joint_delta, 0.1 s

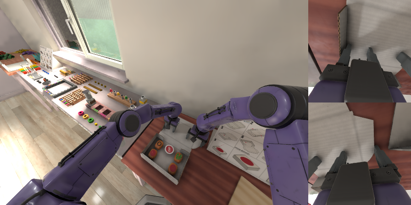R joints 127 0 4 101 5 -30 41, 493 -218 16, 1 3 -100, -48 -88 -3, 86. L joints 96 -18 36 42 -20 -72 35, 573 -59 15, 1 0 -100, -47 -88 0, 50. Torso joints 784. Base. Camera 129 8 666, 73 9 -67, 12 -99 0

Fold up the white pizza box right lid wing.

R517521514503504498490499 L481494496483498500496500 B500500500
